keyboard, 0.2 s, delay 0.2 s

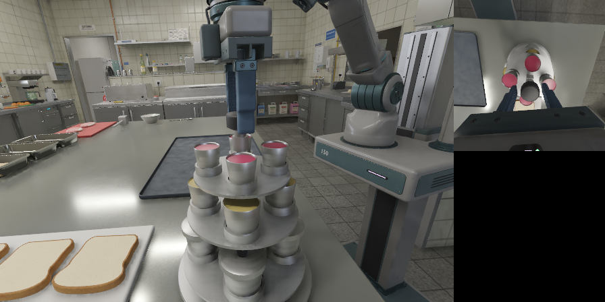R 15 60 296, 0 100 -1, 18 -1 -98, 50. Camera 1170, -2 33 94, 100 5 0

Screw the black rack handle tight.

> x50
